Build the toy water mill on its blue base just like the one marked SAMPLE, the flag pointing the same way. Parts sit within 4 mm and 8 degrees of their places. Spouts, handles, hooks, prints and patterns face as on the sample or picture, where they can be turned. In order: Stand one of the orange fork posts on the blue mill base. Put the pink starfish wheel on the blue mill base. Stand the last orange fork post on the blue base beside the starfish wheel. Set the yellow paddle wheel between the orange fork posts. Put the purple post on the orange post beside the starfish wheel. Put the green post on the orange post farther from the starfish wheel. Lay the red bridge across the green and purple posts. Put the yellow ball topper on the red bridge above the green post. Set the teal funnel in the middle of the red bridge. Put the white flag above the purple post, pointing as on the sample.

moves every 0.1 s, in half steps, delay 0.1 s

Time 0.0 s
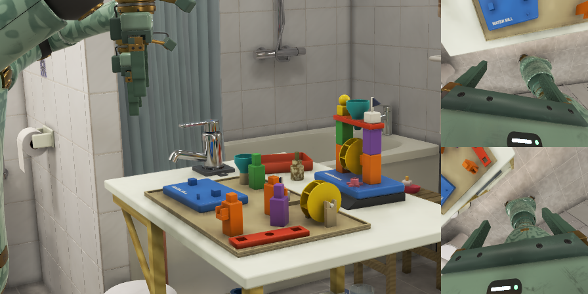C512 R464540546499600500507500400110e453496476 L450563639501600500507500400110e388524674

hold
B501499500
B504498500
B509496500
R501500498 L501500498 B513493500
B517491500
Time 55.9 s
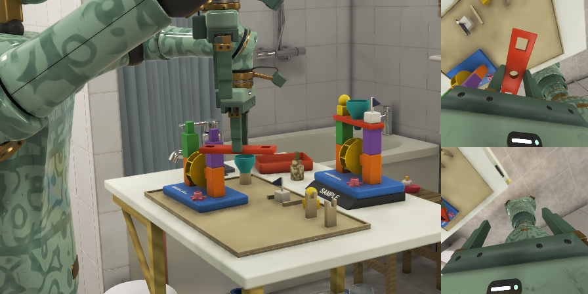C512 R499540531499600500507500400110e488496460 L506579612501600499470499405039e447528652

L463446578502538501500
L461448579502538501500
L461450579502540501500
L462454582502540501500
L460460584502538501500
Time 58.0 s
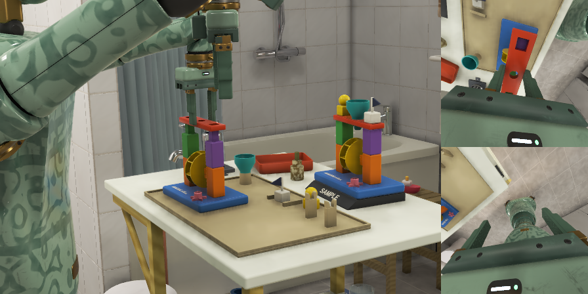C512 R499540531499600500507500400110e488496460 L487575654500600500413500451039e416536661

L498524499
L500522500
L498520499
L498516499
L500504500
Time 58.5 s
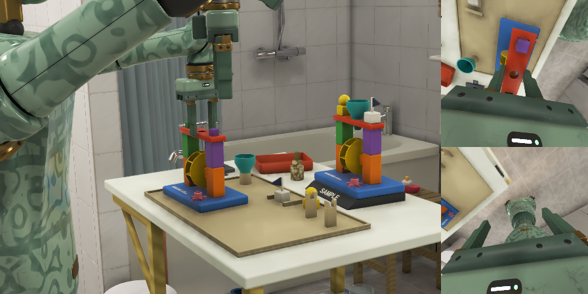C512 R499540531499600500507500400110e488496460 L487581654500600500413500451039e415537661

L500500500
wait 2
L500500500500500500500
hold
L500500500500500500519
hold
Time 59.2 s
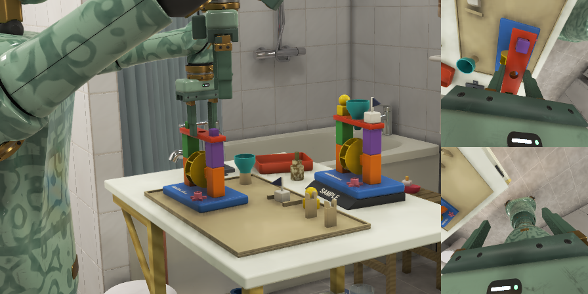C512 R499540531499600500507500400110e488496460 L487581654500600500413500451039e415537661

hold
hold
hold
hold
L501476498
L508452496
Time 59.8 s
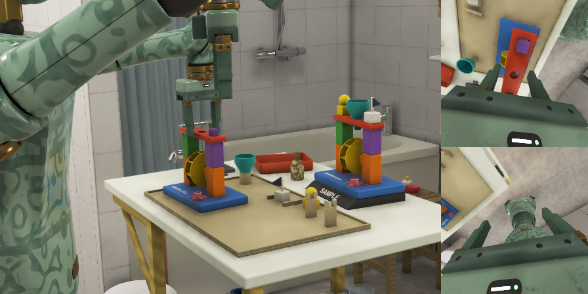C512 R499540531499600500507500400110e488496460 L487581654500600500413500451058e415537661

L526440487
L548446479
Re500500500 L572468468e574464488
L588494461500500500494
L595516459
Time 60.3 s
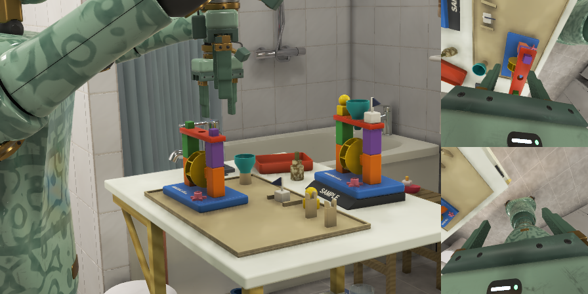C512 R499540531499600500507500400110e488496460 L499569649500600500413500451058e427532659

L595536459
L594546460
L591552461
L588554461
L587558462
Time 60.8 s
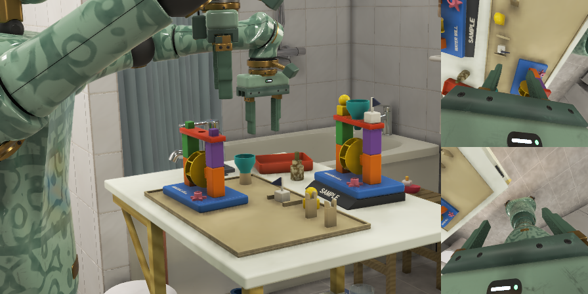C512 R499540531499600500507500400110e488496460 L523579638499600500413499451052e450529651

L584562463
L580568465500498497500e577524439
L570574471
L554576477
L531564487
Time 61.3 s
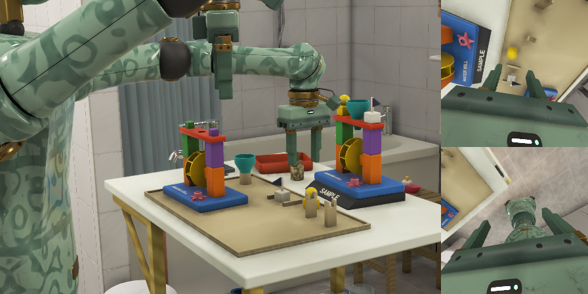C512 R499540531499600500507500400110e488496460 L544596630499600499413499450052e471535636

L511546496
L502524501501500498500
hold
hold
hold
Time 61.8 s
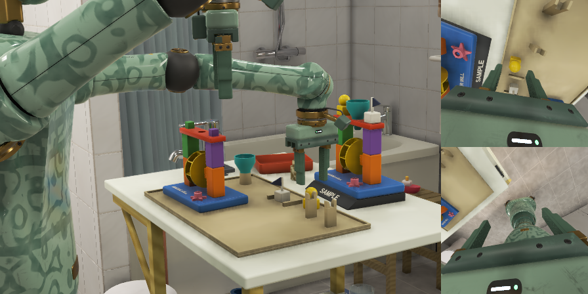C512 R499540531499600500507500400110e488496460 L547604628500600500413500450052e475541631

L497516500
L494534501500500497500
L494548501
L497548500
L498536499
